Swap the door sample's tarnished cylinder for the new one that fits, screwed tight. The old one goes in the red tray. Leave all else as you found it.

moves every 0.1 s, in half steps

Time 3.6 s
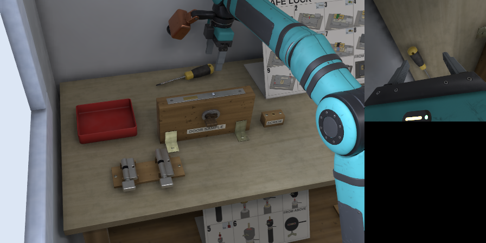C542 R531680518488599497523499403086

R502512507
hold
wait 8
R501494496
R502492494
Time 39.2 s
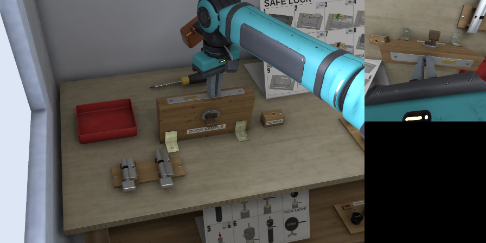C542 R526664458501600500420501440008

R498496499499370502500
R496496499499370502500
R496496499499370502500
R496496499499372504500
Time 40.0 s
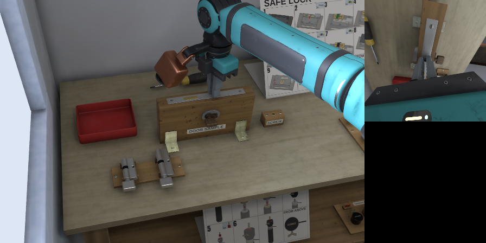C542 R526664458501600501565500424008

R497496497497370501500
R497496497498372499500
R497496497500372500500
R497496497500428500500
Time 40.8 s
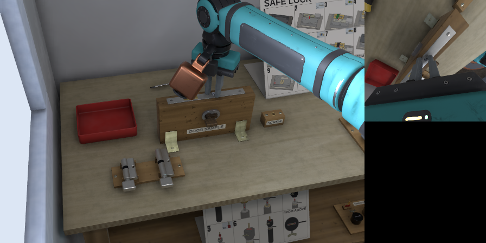C542 R525664458500600500585500447016

R501498496502630501500
R501498496500630500500
R501496498502630501500
R501496498502630501500
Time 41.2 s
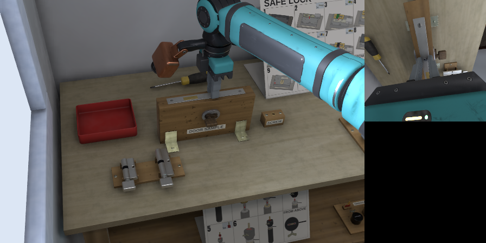C542 R525664458501600500519500402016

R501496496502628501500
R501498496502628501500
R501498496502628501500
R499498497502630501500
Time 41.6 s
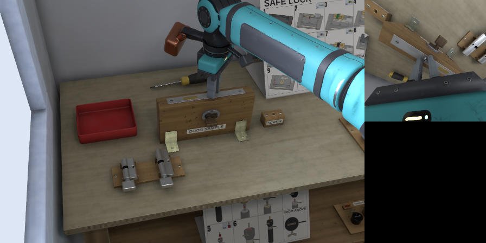C542 R526664458500600500442500418016

R499498497502630501500
R499498497502630501500
R501498496501628498500
R501496496501628498500
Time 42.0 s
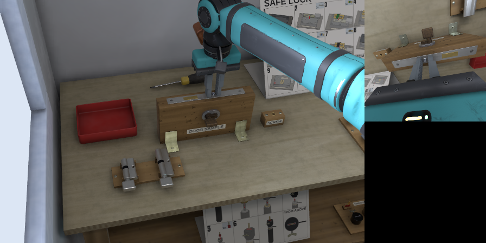C542 R526664458500600500401500486016

R501496498501628498500
R501496498502630501500
R501498498502630501500
R501498496500628500500
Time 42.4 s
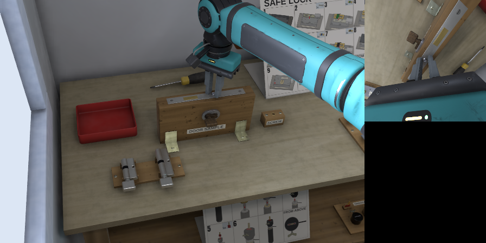C542 R526664458500600500422499563016

R499498496500628500500
R499498497500628500500
R501498498500630500500
R501498498500630500500
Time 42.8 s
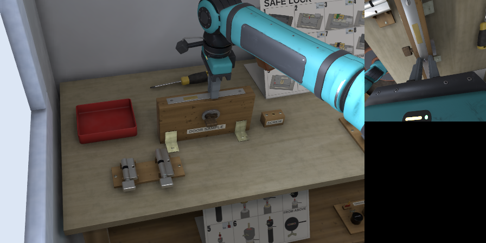C542 R526664458500600501492499600016

R501498498498630499500
R501496496498616499500
R501496498500574500500
R501496496500532500500
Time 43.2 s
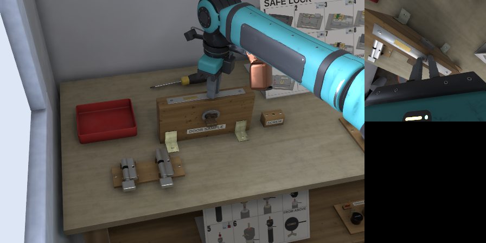C542 R526664458500600500552500586016

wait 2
R501498498
R501498498500500500500
R501498498500498500484
R501498498500468500500
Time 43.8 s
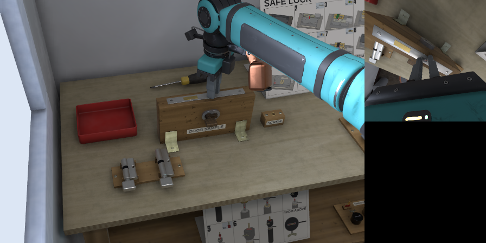C542 R526664458500600500552500585009

R499496496500424500500
R499496496500388500500
R499496496500374500500
R501496498500370500500
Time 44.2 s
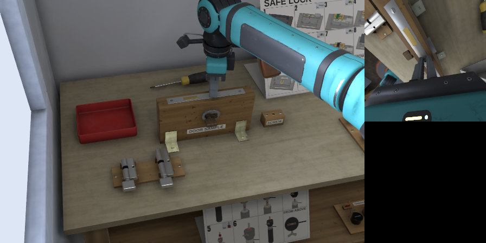C542 R526664458500600500497500600008

R501496498500370500500
R501496498500370500500
R501496498502372501500
R499496497501372503500
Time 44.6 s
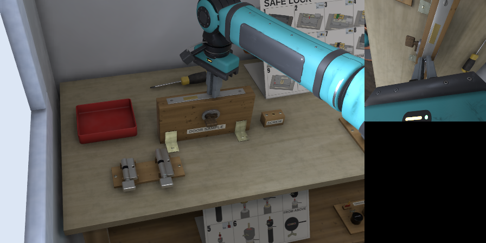C542 R526664458501600499425501566008

R499496497501372503500
R499496497501370503500
R498496499501370503500
R498496499499370502500
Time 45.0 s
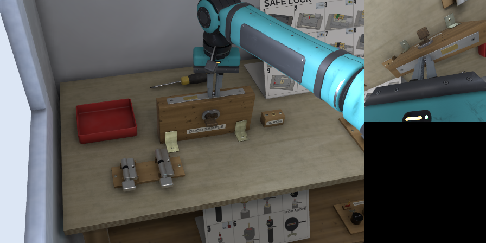C542 R526664458501600500400501492008

R498496499499372502500
R498496499499372502500
R498496499501372503500
R498496499501370503500
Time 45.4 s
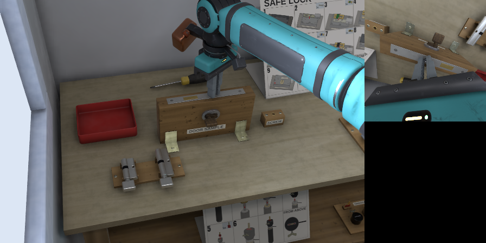C542 R526664458501600500437501422008

R496496499499370502500
R496496499499370502500
R497496497499372502500
R497496497499372504500
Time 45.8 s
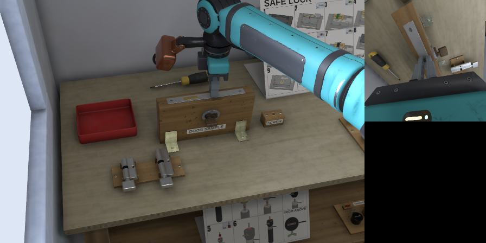C542 R526664458501600501514500401008

R497496497497372501500
R497496497497370501500
R497496497498370499500
R497496497497370501500
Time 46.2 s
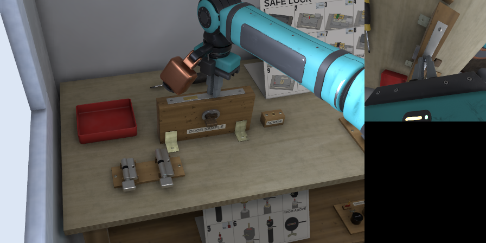C542 R526664458501600500581500442008

R497496497497372501500
R498496495499406502500
R498496495500488500500
R498496495500568500510
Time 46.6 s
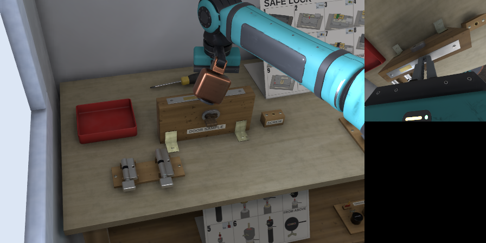C542 R526664458500600500600500494008

R498496495500616500508
R501496498502630501500
R503498499502630501500
R503498499501630503500
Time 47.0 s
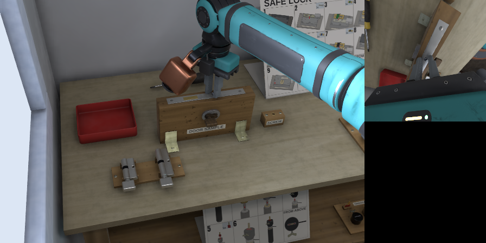C542 R525664458501600500569499428016

R501498496501630503500
R501498496502630501500
R499498496502628501500
R499498497502628501500
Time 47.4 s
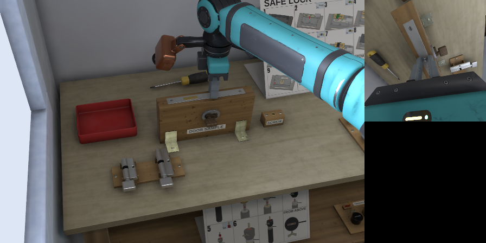C542 R526664458500600500495500400016

R501496498502628501500
R501496498500630500500
R501496496500630500500
R501498496502630501500
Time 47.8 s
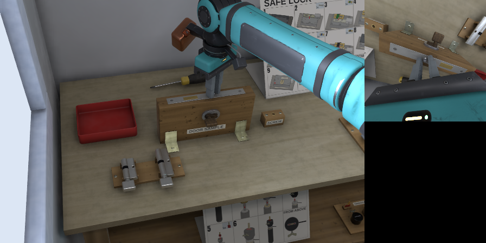C542 R526664458500600499424500435016

R501498496503628499500
R501498498503628499500
R499498497500628500500
R499498497500630500500
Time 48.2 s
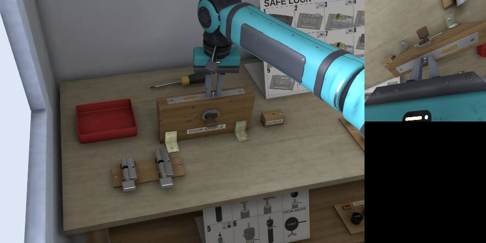C542 R526664458500600500401500510016

R501496496500630500500
R501496498501628498500
R501498498501628498500
R499498497500628500500
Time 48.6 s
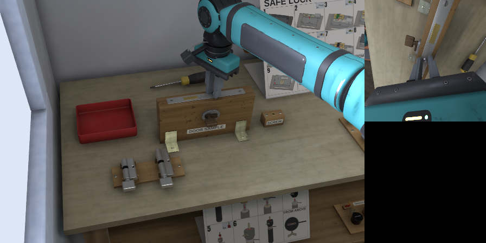C542 R526664458500600500439500579016

R499498496500630500500
R501496496500630500500
R501498498500628500500
R501498498500624500500
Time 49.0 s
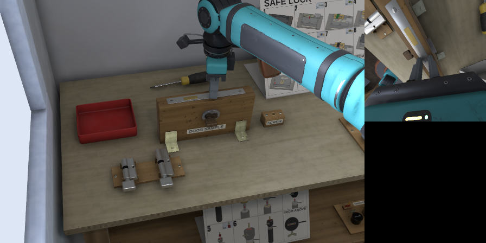C542 R526664458500600500516500599016

R501498498500588500500
R501496496500546500500
hold
hold
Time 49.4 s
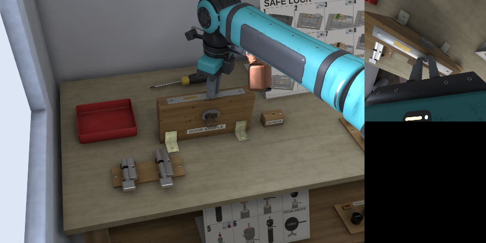C542 R526664458500600500553500585016

R501498498
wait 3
R501498498
hold
hold
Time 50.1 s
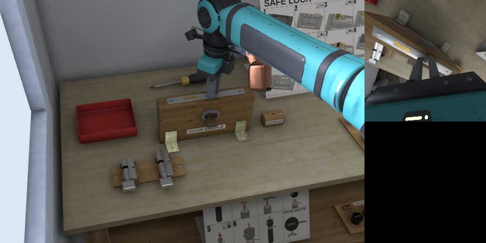C542 R526664458500600500553500585016

R499498497500454500484
R499498496500410500500
R501498496500376500500
R501498496500372500500
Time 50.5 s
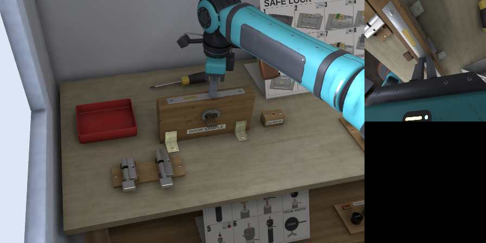C542 R525664458500600500501500600008

R501498498500370500500
R501496498500370500500
R501496498500370500500
R500496500502372501500
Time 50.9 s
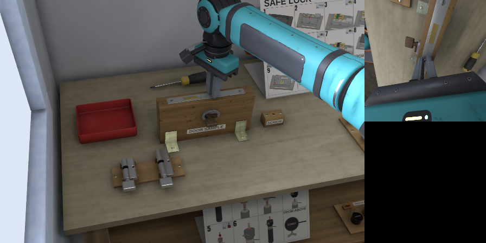C542 R526664458500600499428501569008

R500496500502372501500
R500496500502372501500
R500496500502370501500
R499496502501370503500
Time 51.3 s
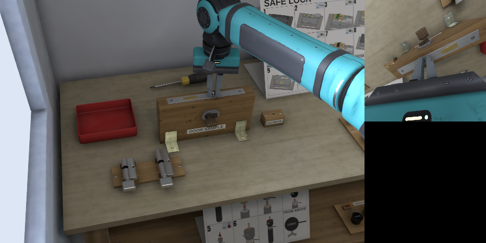C542 R526664458501600499400501496008

R497496501501370503500
R497496501501372503500
R497496501501372503500
R497496501501370503500
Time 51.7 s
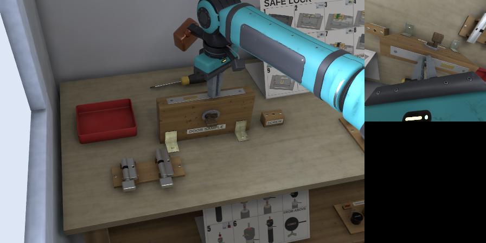C542 R526664458501600500434501425008

R496496501499370502500
R496496499499370502500
R496496499499372502500
R496496499499372504500
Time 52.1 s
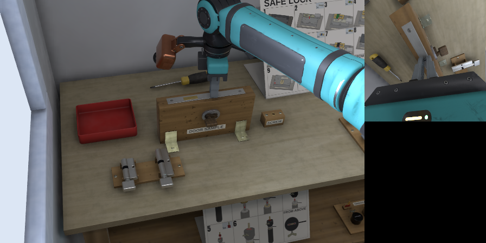C542 R526664458501600500509500400008

R496496499499372502500
R496496499499370502500
R497496497499370502500
R497496497497370501500
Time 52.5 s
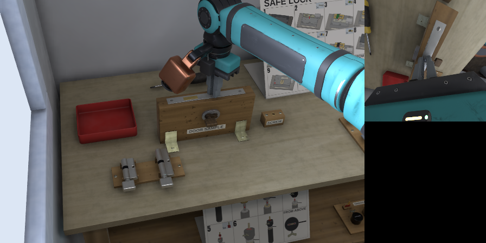C542 R526664458500600500579500438008

R497496497498372499500
R497496497500372500500
R497496497500428500500
R497496497500514500500
